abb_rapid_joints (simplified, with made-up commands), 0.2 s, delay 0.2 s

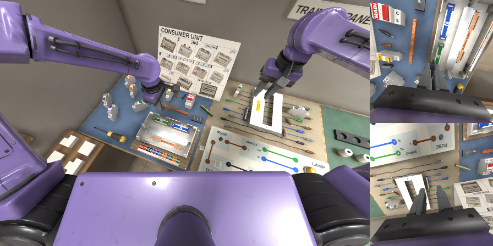R joints 146 68 49 119 -31 -112 102, 416 -293 246, 0 0 -100, 36 93 0, 28. L joints 144 18 34 116 -29 -58 139, 432 116 142, 1 0 -100, -94 35 0, 11. Torso joints 770. Base. Head 0 64. Camera 112 -1 614, 44 0 -90, -1 -100 0
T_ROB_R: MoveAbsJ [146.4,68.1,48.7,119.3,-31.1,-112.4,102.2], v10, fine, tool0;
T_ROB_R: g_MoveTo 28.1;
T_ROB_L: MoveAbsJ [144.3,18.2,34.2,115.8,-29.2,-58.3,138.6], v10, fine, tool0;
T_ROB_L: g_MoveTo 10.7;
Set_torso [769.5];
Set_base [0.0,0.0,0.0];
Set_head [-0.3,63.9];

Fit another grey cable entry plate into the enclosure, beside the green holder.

T_ROB_R: MoveAbsJ [146.4,68.1,48.7,119.3,-31.2,-112.3,102.1], v10, fine, tool0;
T_ROB_L: MoveAbsJ [141.5,16.4,33.0,115.6,-32.1,-54.2,138.3], v80, fine, tool0;
T_ROB_L: g_MoveTo 0.0;
